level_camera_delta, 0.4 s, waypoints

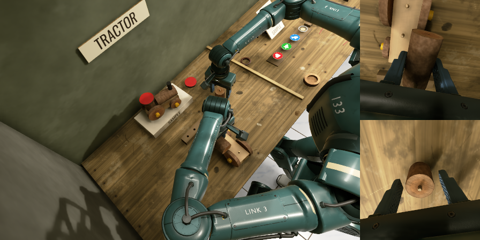R 47 788 563, 0 100 0, -85 0 53, 62. L 15 719 315, -1 100 0, -75 0 -66, 43. Base. Camera 827, -14 86 49, 99 16 0

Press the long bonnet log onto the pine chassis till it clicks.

R500500500499500499500 L520502520500500500490
